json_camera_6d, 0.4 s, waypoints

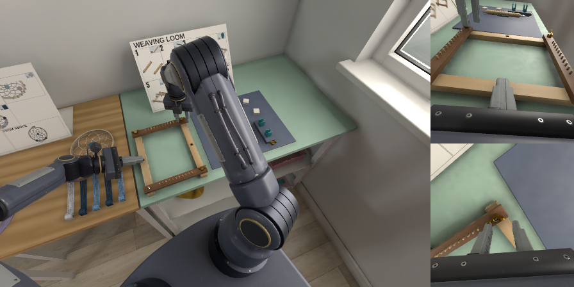R -138 -105 853, 0 56 83, 99 11 -8, 33. L -291 61 771, 83 -9 56, 42 76 -50, 0. Base. Head -35 56. Camera 704, 0 -56 -83
{"right": {"position": [-0.138, -0.105, 0.853], "rotation": [0.133, -0.819, 0.558, 0.991, 0.108, -0.079], "gripper": 0.033}, "left": {"position": [-0.291, 0.061, 0.771], "rotation": [0.377, -0.650, -0.660, 0.418, 0.756, -0.504], "gripper": 0.000}, "base": [0.000, 0.000, 0.000], "head": [-0.610, 0.976]}

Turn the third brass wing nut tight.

{"right": {"position": [-0.127, -0.132, 0.873], "rotation": [0.133, -0.820, 0.557, 0.991, 0.109, -0.076], "gripper": 0.034}, "left": {"position": [-0.295, 0.072, 0.782], "rotation": [0.412, -0.657, -0.631, 0.423, 0.752, -0.506], "gripper": 0.000}, "base": [0.000, 0.000, 0.000], "head": [-0.608, 0.976]}
